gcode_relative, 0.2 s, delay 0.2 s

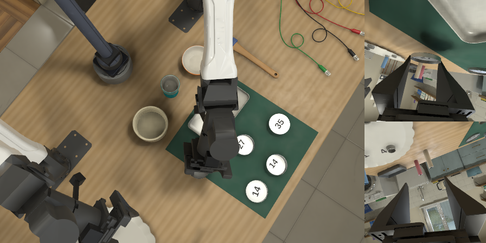R 301 -284 136, 80 13 -59, -3 98 18, 72. L 351 -76 36, 29 -65 -71, 84 53 -14, 55. Camera 348 -148 879, -12 16 -98, 79 62 0

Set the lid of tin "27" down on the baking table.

T1 G91 G1 X15.5 Y35.6 Z9.4 A5.0 B-6.1 C6.5 S72.0
T2 G91 G1 X10.1 Y10.0 Z30.8 A-8.4 B13.9 C6.2 S50.3
